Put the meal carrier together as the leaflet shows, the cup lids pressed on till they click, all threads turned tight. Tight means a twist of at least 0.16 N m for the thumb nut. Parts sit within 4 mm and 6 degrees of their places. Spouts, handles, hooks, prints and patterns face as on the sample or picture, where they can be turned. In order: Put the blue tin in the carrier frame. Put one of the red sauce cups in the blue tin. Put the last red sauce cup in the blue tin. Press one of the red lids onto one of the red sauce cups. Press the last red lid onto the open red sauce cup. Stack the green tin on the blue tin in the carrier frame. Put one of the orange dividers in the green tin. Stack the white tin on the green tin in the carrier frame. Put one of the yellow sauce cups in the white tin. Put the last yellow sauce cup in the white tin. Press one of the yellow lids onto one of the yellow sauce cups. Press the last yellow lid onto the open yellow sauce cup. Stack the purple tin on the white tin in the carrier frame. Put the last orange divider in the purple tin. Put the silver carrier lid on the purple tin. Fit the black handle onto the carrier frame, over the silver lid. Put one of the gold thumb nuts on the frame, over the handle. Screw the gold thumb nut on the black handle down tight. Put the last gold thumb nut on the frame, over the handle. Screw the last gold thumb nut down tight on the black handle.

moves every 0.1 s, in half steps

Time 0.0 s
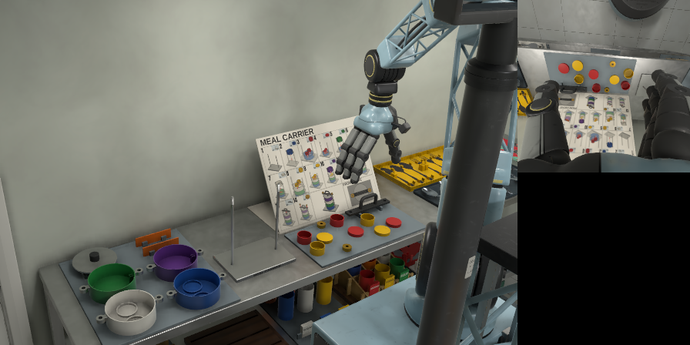C526 R582668609500600501418500443152t500408676i530590678m500590678r470590678e606534516

hold
B505500500
B518500500
B534500499
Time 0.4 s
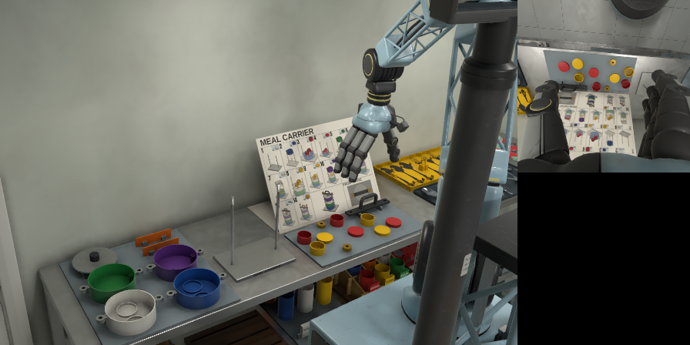C526 R580667612500600501418500443152t500408676i530590678m500590678r470590678e604534518

B543500499
B539500499
B525500499
hold
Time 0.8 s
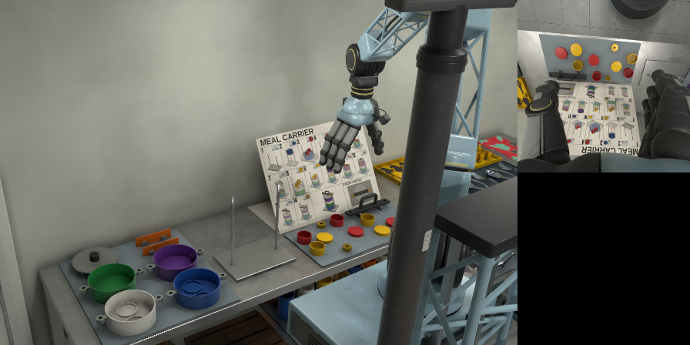C526 R572668624500600500417500444152t500408676i530590678m500590678r470590678e596534530

hold
hold
hold
hold
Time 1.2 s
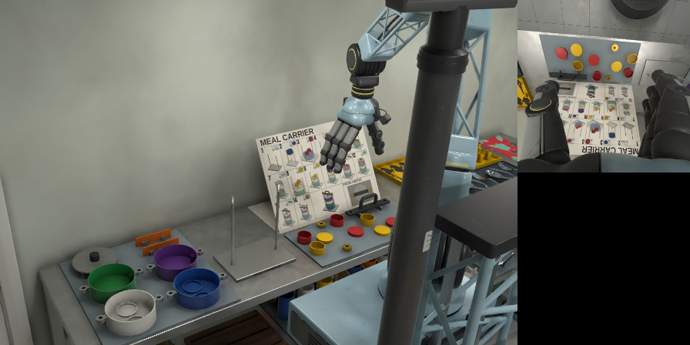C526 R572668624500600501417500444152t500408676i530590678m500590678r470590678e596534530

hold
Rt500501498i500508496m500500498r500500498
Ri500519490r500492502
Rt500502499i500519490m500498499r500480506
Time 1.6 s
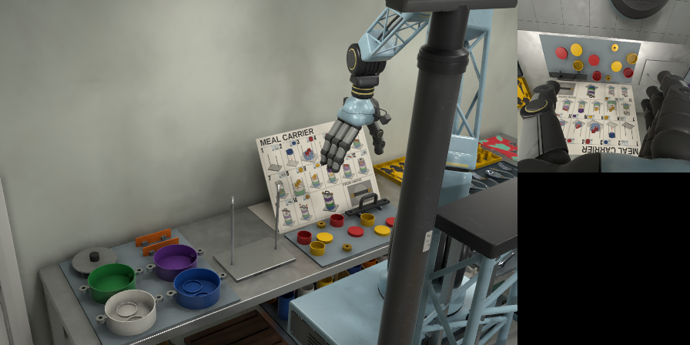C526 R572668624500600501417500444152t500409675i530602672m500589677r470586679e596534530

Rt500505500i500518489m500494501r500480505
Rt500507501i500515490m500493501r500480504
Rt500506501i500512491m500493501r500479503
Ri500508494r500479502
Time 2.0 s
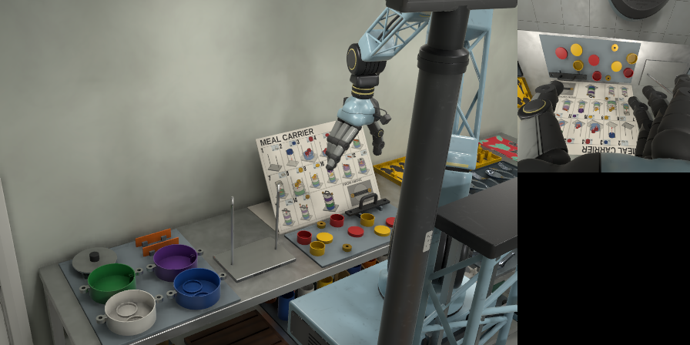C526 R572668624500600501417500444142t500416676i530621660m500581678r470559685e596534530

Rr500479501
Rr500480499
Rr500480498
Rr500480497
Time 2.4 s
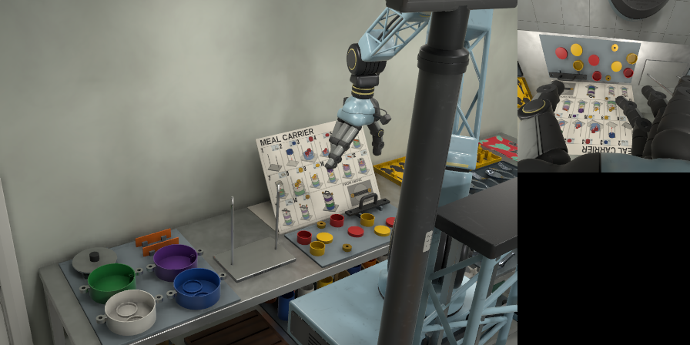C526 R572668624500600501417500444140t500417676i530624658m500581678r470533684e596534530

Rr500480496
Rr500481495
R495498493r500481494
R486496478r500482493
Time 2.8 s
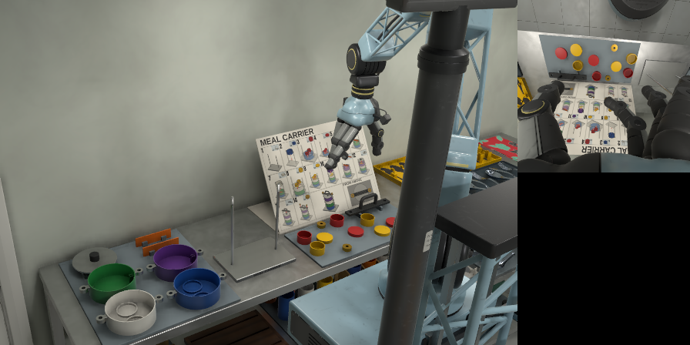C526 R572667623500600501417500444140t500417676i530624658m500581678r470509678e596534530

R471494458r500482492
R457494438r500483491
R443502426500506500500r500484490
R434514422500516500500r500486490
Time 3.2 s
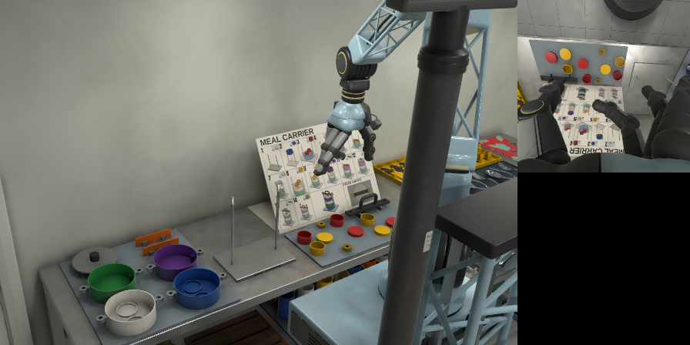C526 R563667611500600501416501446140t500417676i530623658m500581678r470488666e592530522

R426528423498524500500r500490492
R424538432498530500500r500494493
R422548436498534500500r500496494
R423552438500536500500t500499500r500497495
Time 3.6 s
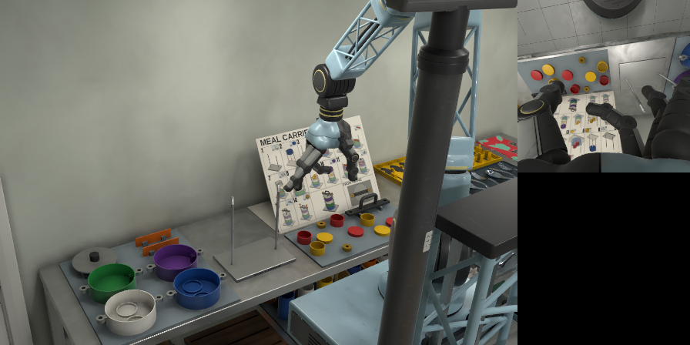C526 R547676597500600501406501465140t500417676i530623658m500581678r470479657e585529519

R423552438500536500500r500497494
R423550438500536500500r500498494
R423552438498536500500r500498495
R421552438498534502500r500498494
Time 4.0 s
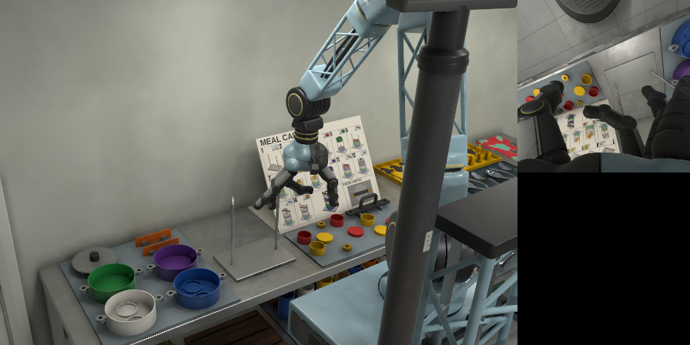C526 R531686584501600500401501490141t500416676i530623658m500581678r470476650e577530522

R421552438500534502500r500498494
R423552440500536500500r500499494
R423550440500536500500r500499494
R425550442500534502500t500499500r500499494
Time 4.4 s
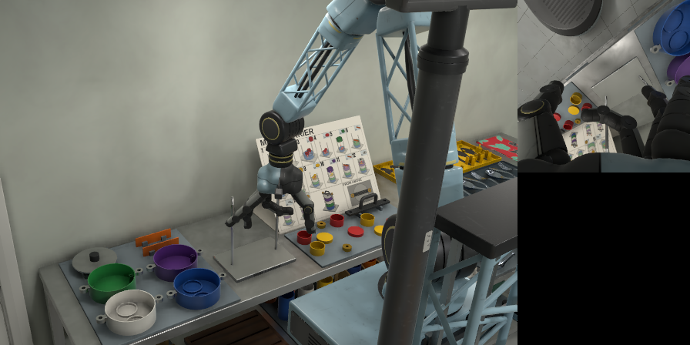C526 R516697572501600500401501515142t500416676i530623658m500581678r470475642e566533526

R425548442500534502500r500499494e443520520
R422544444500534500500r500499494e439522521
R415540452500530500500r500499494e431524514
R408536457500520502500r500500494
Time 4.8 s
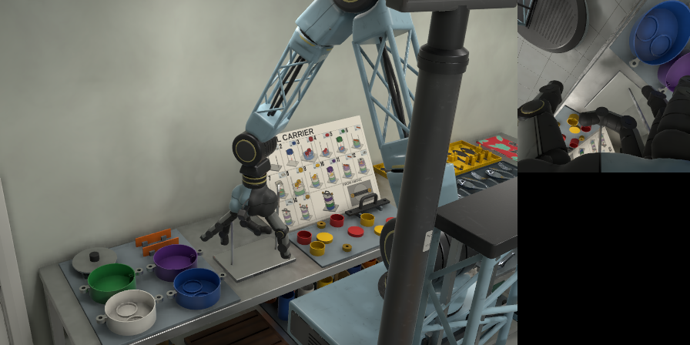C526 R499705562501600500407501536143t500415676i530623658m500581678r470473634e553537529

R400530462500510502500r500500494
R396522471r500500494
R396518475r500500494
R401514478r500500494
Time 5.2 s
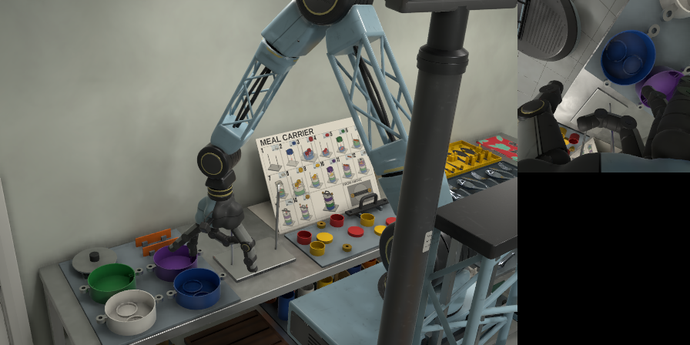C526 R479710556501600500408501539143t500415676i530623658m500581678r470474627e538543530

R414512482r500501494
R435510487r500501494
R456512491
R475518496
